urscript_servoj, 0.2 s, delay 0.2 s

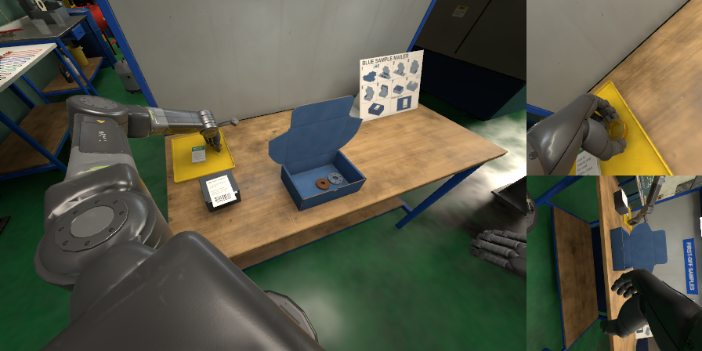R joints 31 59 -20 109 91 -67 -80, 468 -267 1009, 57 5 -82, -9 100 0, 57, tips 15 11 125, 21 83 126, 4 83 125, -12 83 122, -28 86 109. L joints 85 77 -114 78 52 -45 80, 441 640 869, 1 0 -100, -58 -81 -1, 38, tips 15 -19 124, 21 -72 126, 4 -73 125, -12 -67 121, -27 -69 109. Torso joints 343. Base. Head 39 49. Camera 56 50 1432, 50 42 -76, 63 -78 -1
servoj([0.5329, 1.0257, -0.3549, 1.8977, 1.5958, -1.1681, -1.3894]) # right
rq_move(103) # right
set_thumb([0.015, 0.011, 0.125]) # right
set_index([0.021, 0.083, 0.126]) # right
set_middle([0.004, 0.083, 0.125]) # right
set_ring([-0.012, 0.083, 0.122]) # right
set_little([-0.028, 0.086, 0.109]) # right
servoj([1.4904, 1.3520, -1.9946, 1.3567, 0.9160, -0.7912, 1.4036]) # left
rq_move(153) # left
set_thumb([0.015, -0.019, 0.124]) # left
set_index([0.021, -0.072, 0.126]) # left
set_middle([0.004, -0.073, 0.125]) # left
set_ring([-0.012, -0.067, 0.121]) # left
set_little([-0.027, -0.069, 0.109]) # left
set_torso([0.343])
set_base([0.000, 0.000, 0.0000])
set_head([0.6810, 0.8504])

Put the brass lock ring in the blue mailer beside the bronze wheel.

rq_move(104) # right
servoj([1.5310, 1.3830, -1.9664, 1.3934, 0.9344, -0.8496, 1.3524]) # left
rq_move(192) # left
set_thumb([0.016, -0.037, 0.120]) # left
set_index([0.021, -0.059, 0.123]) # left
set_middle([0.005, -0.064, 0.123]) # left
set_ring([-0.012, -0.065, 0.121]) # left
set_little([-0.027, -0.067, 0.109]) # left
set_base([0.000, 0.000, 0.0001])
set_head([0.6781, 0.8506])
